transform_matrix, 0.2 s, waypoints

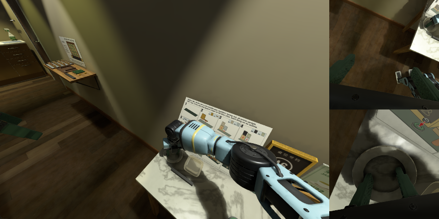R 551 7 4, 0 0 -100, 22 -98 0, 45. L 342 421 394, 39 -15 -91, -34 -94 0, 110. Base. Camera 165 10 631, 78 9 -62, 12 -99 0
right matrix: 0.976 0.219 -0.001 0.551 0.219 -0.976 0.001 0.007 -0.001 -0.001 -1.000 0.004; gripper: 0.045
left matrix: 0.852 -0.345 0.393 0.342 -0.311 -0.939 -0.149 0.421 0.421 0.005 -0.907 0.394; gripper: 0.110
base: 0.000 0.000 0.000

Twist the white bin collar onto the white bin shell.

right matrix: 0.972 0.236 -0.002 0.551 0.236 -0.972 0.001 0.006 -0.002 -0.001 -1.000 0.001; gripper: 0.064
left matrix: 0.853 -0.345 0.392 0.343 -0.311 -0.939 -0.149 0.421 0.420 0.005 -0.908 0.393
